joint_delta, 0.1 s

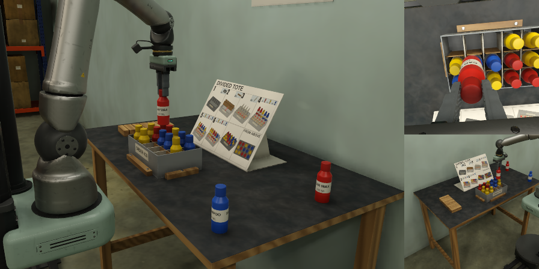R joints -3 8 32 104 -5 69 36, 411 226 276, 0 -1 -100, 0 100 -1, 26. Torso joints 522. Base. Camera -97 -867 482, 50 82 -28, 86 -52 1

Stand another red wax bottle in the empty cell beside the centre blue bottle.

R455522517506486477568474 B500500500
